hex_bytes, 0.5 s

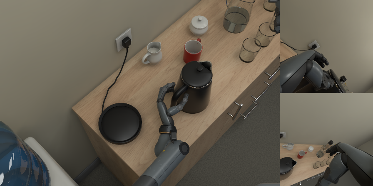R 344 679 611, 0 100 0, 1 0 100, 96, tips 17 -13 122, 29 106 123, 6 107 125, -18 107 121. L 110 1050 563, 67 -17 73, 74 9 -66, 47, tips 17 -17 123, 26 -79 125, 6 -82 124, -16 -80 121. Camera 1242, -3 88 47, 100 3 0

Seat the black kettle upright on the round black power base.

8008008008008008000008008008008008008008008008008008008006A783B7398DA8F06E77C18007E98027FC80E80180081A800800800800
